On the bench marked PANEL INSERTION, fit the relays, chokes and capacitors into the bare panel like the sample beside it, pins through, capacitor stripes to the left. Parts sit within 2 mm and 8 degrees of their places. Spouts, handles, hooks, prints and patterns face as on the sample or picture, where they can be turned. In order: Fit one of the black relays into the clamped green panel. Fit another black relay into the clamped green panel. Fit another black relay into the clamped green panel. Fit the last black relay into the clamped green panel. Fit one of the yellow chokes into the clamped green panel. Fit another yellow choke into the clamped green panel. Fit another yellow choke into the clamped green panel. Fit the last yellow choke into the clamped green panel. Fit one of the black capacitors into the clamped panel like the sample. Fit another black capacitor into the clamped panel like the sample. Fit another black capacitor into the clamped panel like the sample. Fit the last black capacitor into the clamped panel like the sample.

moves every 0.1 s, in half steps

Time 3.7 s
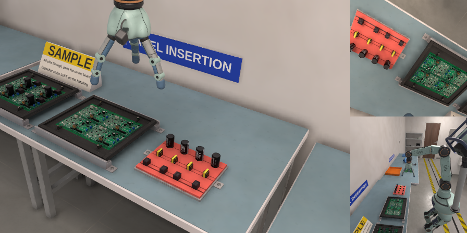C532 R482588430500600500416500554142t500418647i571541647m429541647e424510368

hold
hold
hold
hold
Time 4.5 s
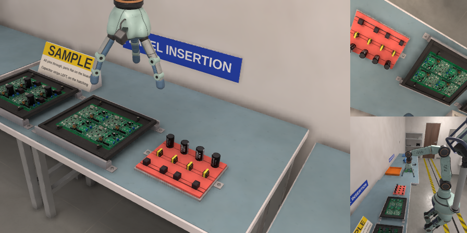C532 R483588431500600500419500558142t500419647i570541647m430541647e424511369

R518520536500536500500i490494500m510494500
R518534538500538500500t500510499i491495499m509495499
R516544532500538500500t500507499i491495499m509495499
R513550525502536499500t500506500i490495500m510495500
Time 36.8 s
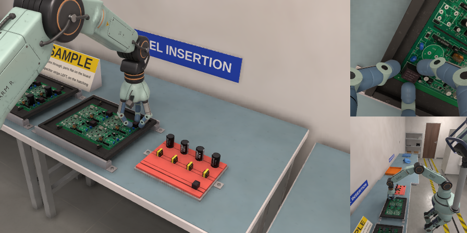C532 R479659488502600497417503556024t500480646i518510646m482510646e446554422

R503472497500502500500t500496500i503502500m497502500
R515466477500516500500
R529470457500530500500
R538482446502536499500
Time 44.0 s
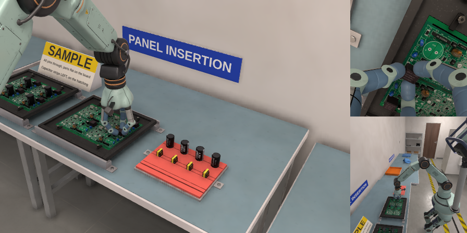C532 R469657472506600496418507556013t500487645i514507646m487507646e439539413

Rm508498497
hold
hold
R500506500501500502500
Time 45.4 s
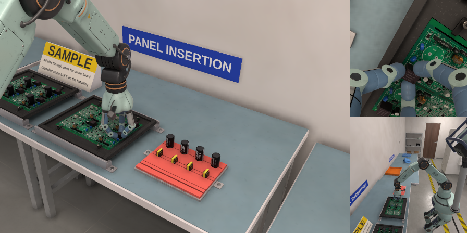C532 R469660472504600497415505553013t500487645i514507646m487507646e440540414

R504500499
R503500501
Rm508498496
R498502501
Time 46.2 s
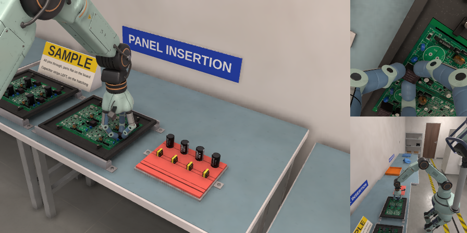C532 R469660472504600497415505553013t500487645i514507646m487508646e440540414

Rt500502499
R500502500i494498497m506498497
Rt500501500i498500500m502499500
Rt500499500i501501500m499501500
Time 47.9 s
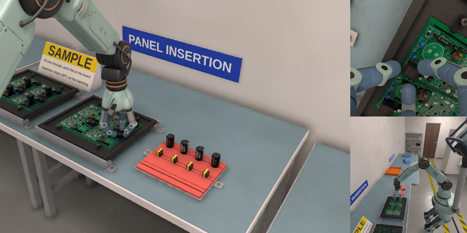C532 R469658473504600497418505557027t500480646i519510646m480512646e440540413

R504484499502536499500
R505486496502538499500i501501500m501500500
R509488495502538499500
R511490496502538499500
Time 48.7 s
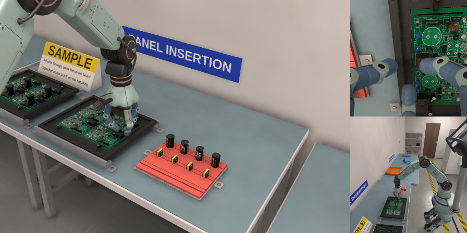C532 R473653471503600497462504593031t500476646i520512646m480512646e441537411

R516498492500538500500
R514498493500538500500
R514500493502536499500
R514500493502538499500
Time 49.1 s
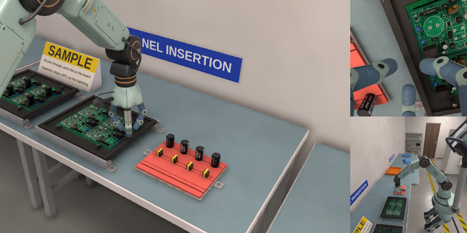C532 R476653469503600497490503599031t500476646i520512646m480512646e442537410

R514500493502538499500
R514500493502536499500
R514498493502536499500
R514498493502538499500
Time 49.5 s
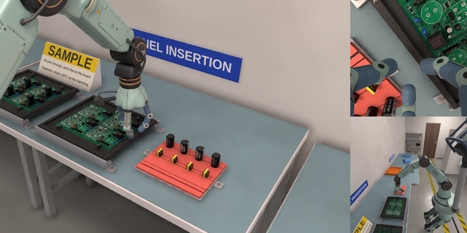C532 R479653467502600498518502598031t500476646i520512646m480512646e444537409

R514500493502538499500
R514500493500538500500
R514500493500536500500
R514500493502536499500
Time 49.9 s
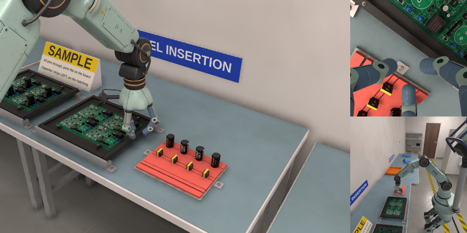C532 R482652466502600498546501589031t500476646i520512646m480512646e445537408

R514500493502536499500
R514500493502538499500
R514502493500538500500
R514500493500536500500
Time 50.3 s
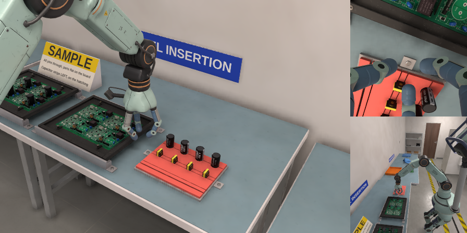C532 R486653464502600498569500572031t500476646i520512646m480512646e447537407

R514500493502536499500
R514500493502536499500
R514500493503538501500
R514500493501538502500
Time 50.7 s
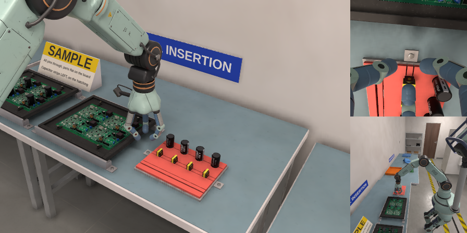C532 R489653463501600499587499550031t500476646i520512646m480512646e448537406

R514502493500536500500
R514502493502536499500
R514500493502538499500
R514500493500536500500
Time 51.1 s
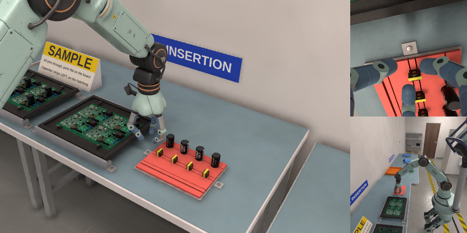C532 R492653461501600499597499523031t500476646i520512646m480512646e450538406

R514502493500536500500
R514502493500538500500
R514502493502538499500
R514504493502536499500
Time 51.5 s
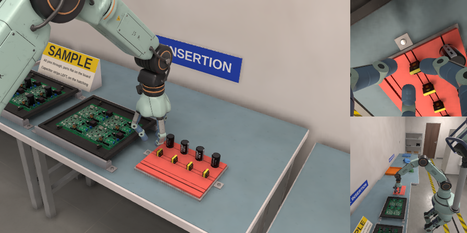C532 R495653459501600499600499495031t500476646i520512646m480512646e451538405

R514506493500536500500
R512506493500538500500
R512508493501538502500
R511510494503536501500
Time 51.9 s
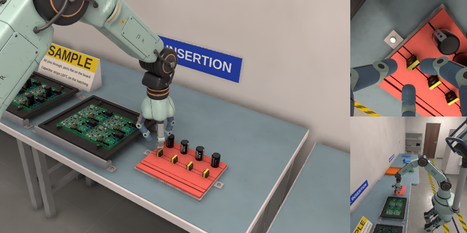C532 R498655458500600500594500467031t500476646i520512646m480512646e453539405

R509514495502536499500
R506514498500534500500
R502508499500522500500
R500502500
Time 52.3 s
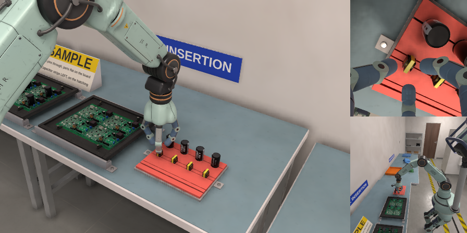C532 R499657457500600500584500446031t500476646i520512646m480512646e455541405

hold
hold
R500514500
R502526499
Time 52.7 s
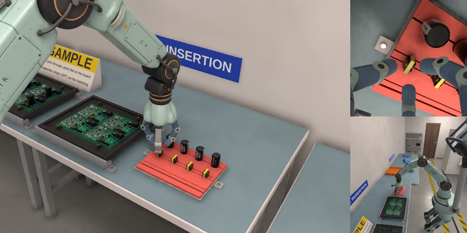C532 R499658457500600500584500446031t500476646i520512646m480512646e455541406

R503526501
R501518502
hold
hold
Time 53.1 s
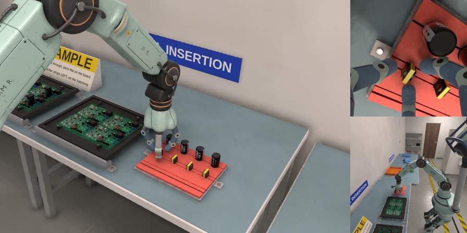C532 R499662457500600500584500446031t500476646i520512646m480512646e456543407

Rt500504500i496498500m504498500
hold
Rt500504500i496498500m504498500
Rt500504500i496498500m504497500
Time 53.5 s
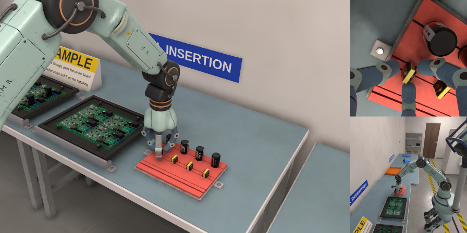C532 R499662457500600500584500446023t500480646i517510647m483510646e456543407

Rt500504500i496498500m504497500
Rt500504500i496497500m504497500
Rt500504500i499500500m501500500
Rt500504501m500501500
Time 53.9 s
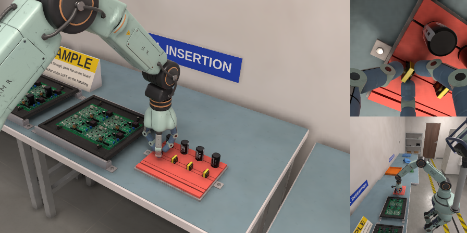C532 R499662457500600500584500446017t500484647i515508647m485508647e456543407

R500502500t500501499i495498498m505498498
Rt500504497i490494495m510494495
Rt500507495i486491492m514491492
Rt500508496m514493493
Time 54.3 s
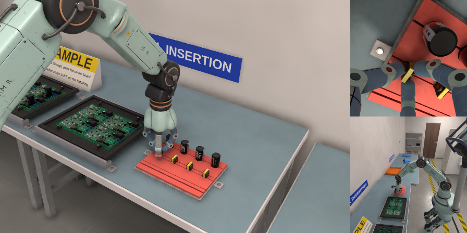C532 R499662457500600500584500446014t500485646i514507646m486507646e456543407

Ri487494493
hold
hold
R500486500
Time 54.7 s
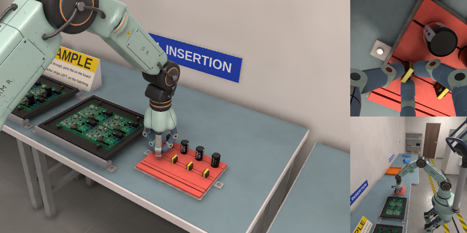C532 R499662457500600500584500446014t500486646i514507646m486507646e456543407

R498470501
R487456511
R471454526
R453464545
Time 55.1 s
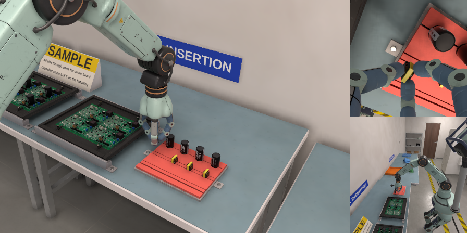C532 R495653461500600500584500446014t500486646i514507646m486507646e452539405

R440482556
R432494563
R430500564
R430502564
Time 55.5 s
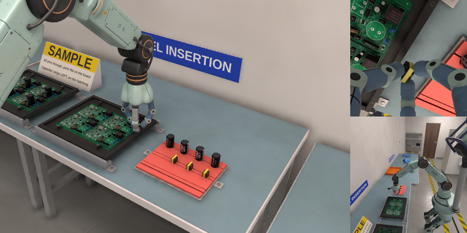C532 R480652475501600500584499446014t500486646i514507646m486507646e446540411

R430500564
R430500564
R430500564499498503500
R432500563
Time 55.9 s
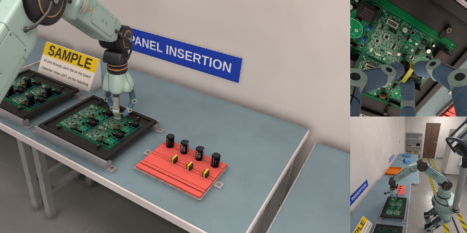C532 R465652489500600499585500447014t500486646i514507646m486507646e439544418

R433502561
R433502561
R433504561
R442512556
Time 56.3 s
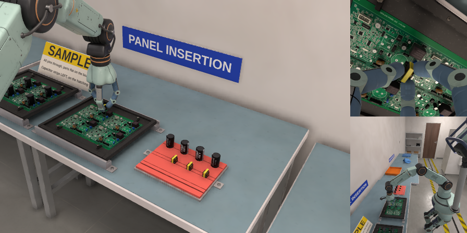C532 R450652502500600499585500447014t500486646i514507646m486507646e433551426

R454520543
R473522525
R489520510
R497512503
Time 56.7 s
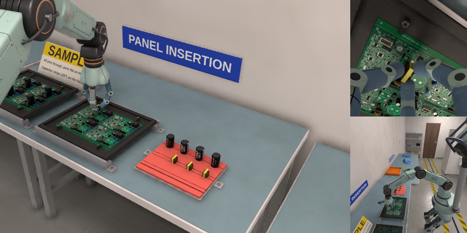C532 R445657507500600499585500447014t500486646i514507646m486507646e430557430

hold
hold
R500504500500498500500
R500508500502498499500
R500508500
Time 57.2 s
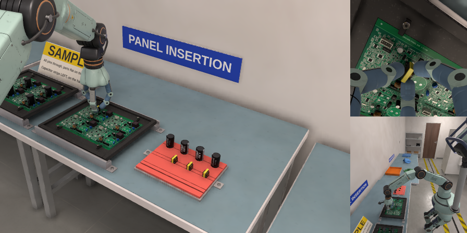C532 R445658507500600500585500447014t500486646i514507646m486507646e430558430

R500506500
hold
R502502499
hold
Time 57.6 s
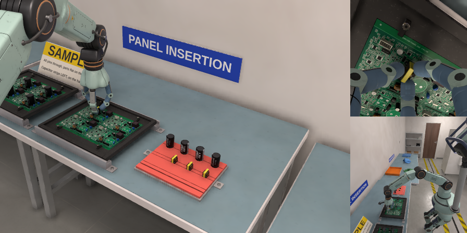C532 R445659507500600500585500447014t500486646i514507646m486507646e430558430

R501500502
R499500503
R498500501
R497500499
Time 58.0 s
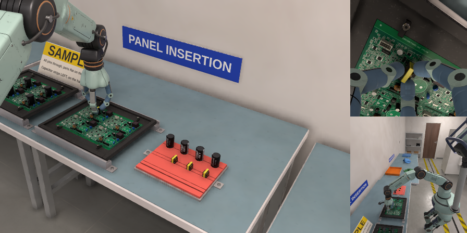C532 R445659507500600500585500447014t500486646i514507646m486507646e430558430

R499500498
R502502499
Rt500508496i487495494m514495493
hold
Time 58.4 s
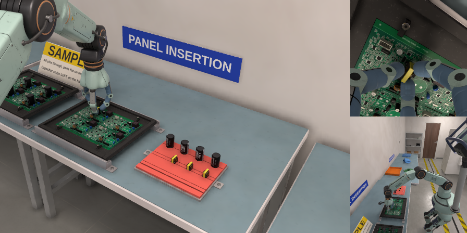C532 R445659507500600500585500447014t500486646i514507646m486507646e430558430

hold
R500502500
Rt500506497i490496495m510496495
R500502500t500502499i496499498m503498498
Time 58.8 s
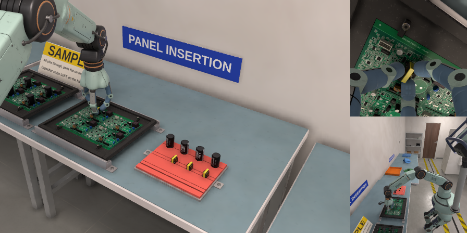C532 R445659507500600500585500447014t500486645i514507646m487507646e430558430

Rt500499500i501501500m499500500
Rt500497500i503501500m498502500
Rt500496500i504502500m497502500
hold
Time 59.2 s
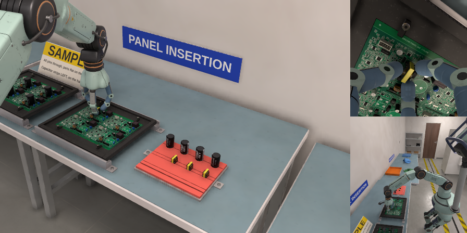C532 R445659507500600500585500447020t500483646i516509647m484509647e430558431

Rt500498500m497502500
Rt500498501i501501500
Rt500498501
hold
Rt500499500
Rt500499500
hold
R500498500
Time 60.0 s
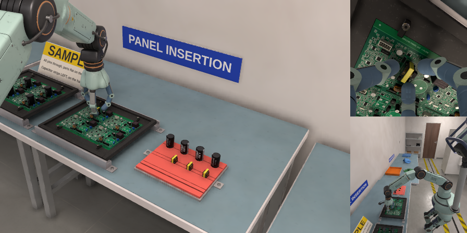C532 R445659507500600500585500447026t500479646i519510647m481510647e430558431

R502484499
R505472496t500498500i502502500m498501500
R524468478
R545474460
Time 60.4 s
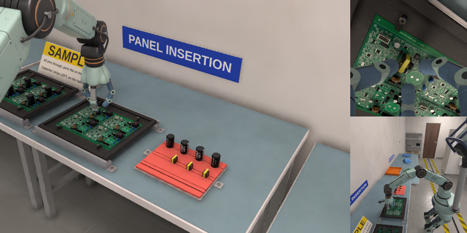C532 R447655505500600500585500447029t500477647i520511647m480511647e431554428

R565484444
R574494434
R579500431
R580500432
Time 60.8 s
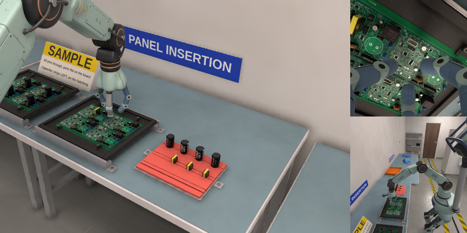C532 R463653491500600500585500447031t500477647i520512647m479511647e438546420

R580500432
R581500430497502499500
R579500431
R579500431
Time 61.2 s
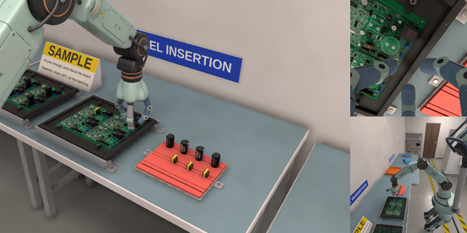C532 R480653476500600500585500447031t500477647i520512647m479511647e445542413

R579500431500500500500
R579500431
R579500431
R578502433
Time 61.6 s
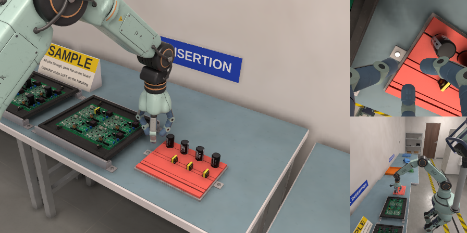C532 R497653461500600500585501447031t500477647i520512647m479511647e453540406

R568508441
R555514452499502498500
R534518471
R518522485
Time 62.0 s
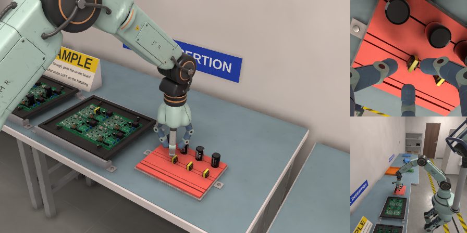C532 R509655451500600500584500446031t500477647i520512647m479511647e459541402

R506514493
hold
R500500500500500500500
hold
R500502500
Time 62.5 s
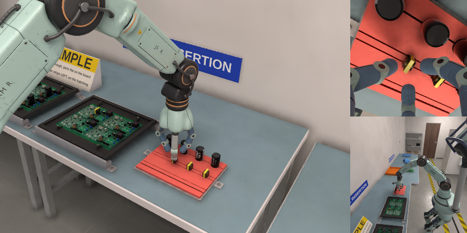C532 R510657450500600500584500446031t500477647i520512647m479511647e460542402

R500514500
R500526500500502500500
R500524500
R498518501
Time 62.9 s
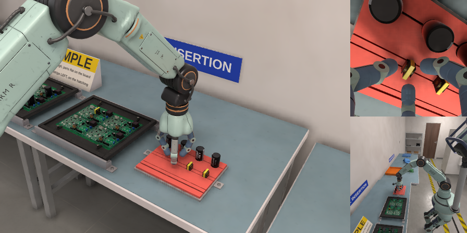C532 R510661450500600500584500445031t500477647i520512647m479511647e461544403

hold
R500502500
Rt500505500i496497500m504498500
hold
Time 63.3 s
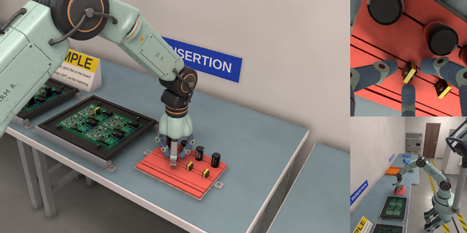C532 R510662450500600500584500445029t500478647i520512647m480511647e461545404

Rt500505500i496497500m505498500
Rt500505500i495497500m505498500
Rt500505500i495498500m505498500
Rt500505500i495498500m504497500
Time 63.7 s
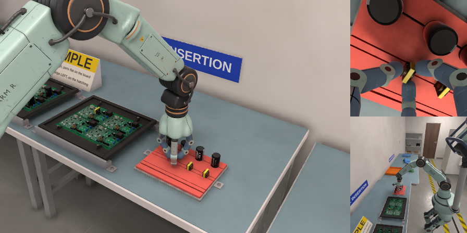C532 R510662450500600500584500445017t500485647i515508647m485509647e461545404

Rt500505500i500500499m500499500
Rt500503498i495497497m505497497
Rt500506497i490494495m510495495
Rt500509495i485491493m514492492
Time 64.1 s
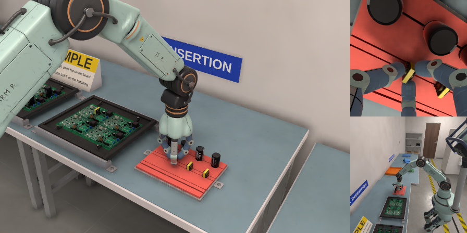C532 R510662450500600500584500445015t500486647i514508647m486508647e461545404

Rt500509495i486492493
Ri487493493
hold
hold
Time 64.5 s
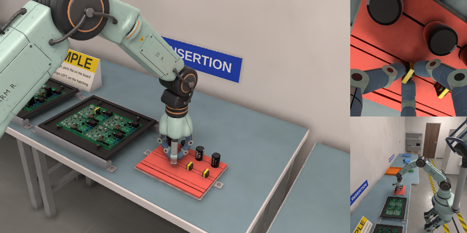C532 R510662450500600500584500445014t500487646i514507647m486508646e461545404

R500486500
R498472501
R484458508
R466452519
